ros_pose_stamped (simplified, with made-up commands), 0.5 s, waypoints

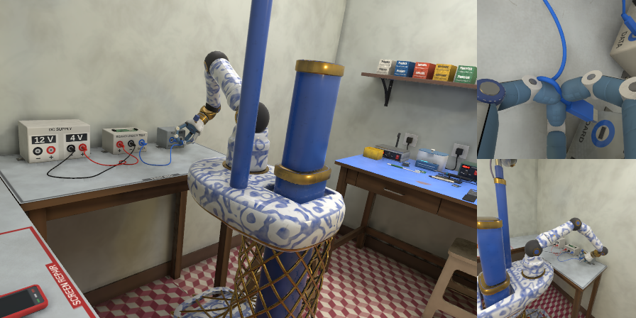R 538 -61 45, -3 74 -67, 98 16 13, 1, tips 0 -4 132, 11 7 132, -8 4 131. Base. Camera -668 797 417, 67 -69 -27, -69 -71 12
pose: {position: {x: 0.5381, y: -0.0610, z: 0.0451}, orientation: {x: -0.572, y: -0.712, z: -0.306, w: 0.267}}
gripper: {position: 0.0011}
thumb: {thumb_x: 0.0000, thumb_y: -0.0040, thumb_z: 0.1320}
index: {index_x: 0.0107, index_y: 0.0070, index_z: 0.1322}
middle: {middle_x: -0.0077, middle_y: 0.0043, middle_z: 0.1310}
base: {forward: 0.0000, left: 0.0000, turn_left: 0.000}

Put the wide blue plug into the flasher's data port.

pose: {position: {x: 0.5492, y: -0.0628, z: 0.0419}, orientation: {x: -0.556, y: -0.609, z: -0.450, w: 0.343}}
gripper: {position: 0.0000}
thumb: {thumb_x: 0.0000, thumb_y: 0.0015, thumb_z: 0.1281}
index: {index_x: 0.0031, index_y: 0.0020, index_z: 0.1271}
middle: {middle_x: -0.0013, middle_y: 0.0007, middle_z: 0.1263}
base: {forward: 0.0001, left: 0.0000, turn_left: 0.000}
